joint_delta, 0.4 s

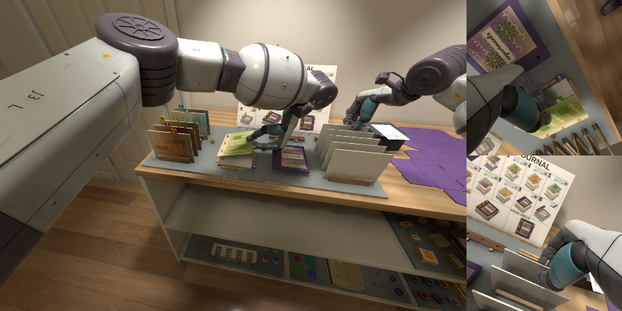R joints 109 54 -56 96 -116 73 -138, 876 -290 123, 5 18 -98, 100 -1 5, 13, tips 22 42 153, 30 75 154, 6 75 155. L joints 140 7 -111 73 91 -105 -28, 792 47 80, 1 95 -32, -4 32 95, 0, tips 22 -48 153, 30 -66 155, 6 -68 154. Torso joints 273. Base. Camera 265 16 415, 78 15 -61, 18 -98 0

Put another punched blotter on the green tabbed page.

R500500500500500500500491t500505500i500497500m500495500 Lt500501500i500500500 B500500500
